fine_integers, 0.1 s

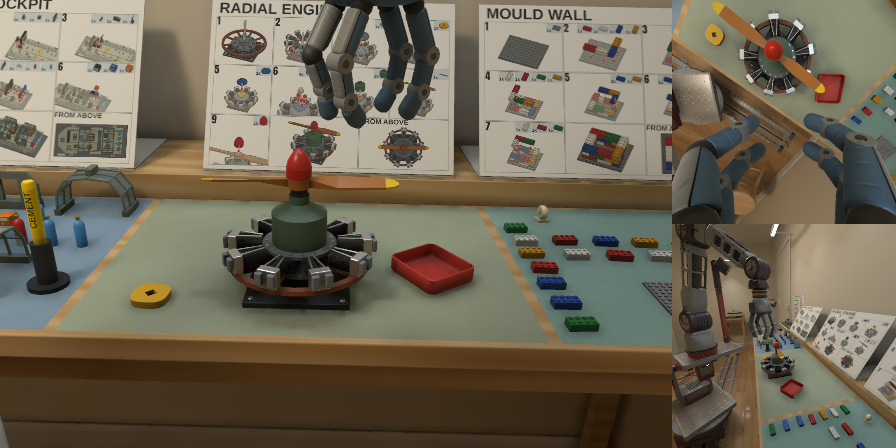R 741 103 241, 0 0 -100, 100 1 0, 49, tips 18 -35 147, 18 30 147, -18 30 147, -18 -30 147. Base. Camera 390 -319 355, 55 74 -40, 81 -59 2
74077,10287,24114,-22137,-22288,-42,4874,1842,-3451,14704,1842,3023,14711,-1842,3023,14710,-1842,-3024,14710,0,0,0

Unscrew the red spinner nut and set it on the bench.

73931,11983,23718,-24827,-19262,-27,4257,1842,-3033,14654,1842,2735,14659,-1842,2735,14659,-1842,-2736,14659,-12,11,-2
